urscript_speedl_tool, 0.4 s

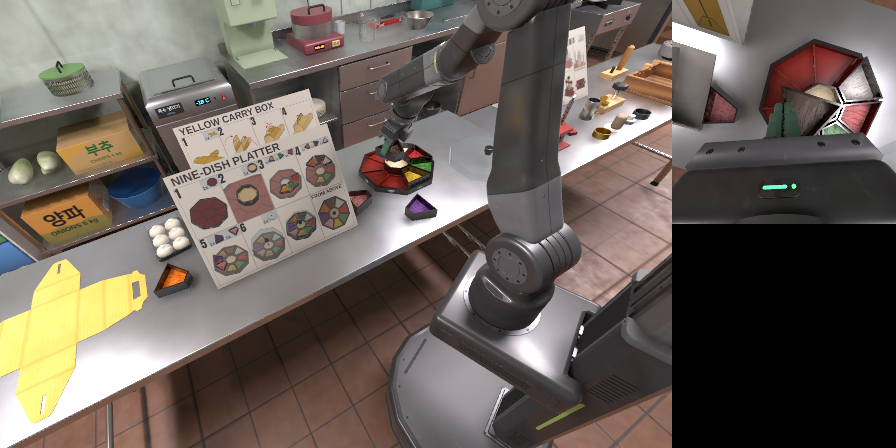R 117 549 832, -27 94 21, 63 0 78, 2. Base. Camera 670, -5 72 69, 100 7 0

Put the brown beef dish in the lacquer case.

speedl(in_tool([0.118, 0.145, 0.099, 0.00, 0.00, -0.01]), a=5)
rq_move(255)
set_base([0.000, 0.000, 0.000])
